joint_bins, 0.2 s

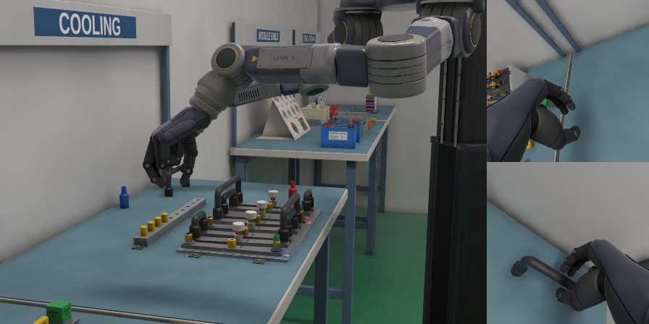R joints -99 -65 86 62 55 -40 24, 500 -586 71, 0 0 -100, 86 -51 0, 26, tips 15 26 125, 24 67 125, 7 68 126, -10 40 66, -21 39 59. L joints 40 78 -90 81 51 -61 48, 622 186 198, 0 0 -100, -100 1 0, 26, tips 15 -26 124, 24 -67 126, 7 -68 126, -9 -40 65, -22 -38 59. Torso joints 671. Base. Camera 788 1361 440, -24 -95 -18, -97 25 0

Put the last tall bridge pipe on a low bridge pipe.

128 128 128 128 128 128 128 60 128 130 128 128 127 128 128 125 128 128 128 128 128 128 128 128 128 128 128 128 128 128 70 128 128 128 128 128 128 128 128 128 128 128 128 128 128 128 128 128 128 128
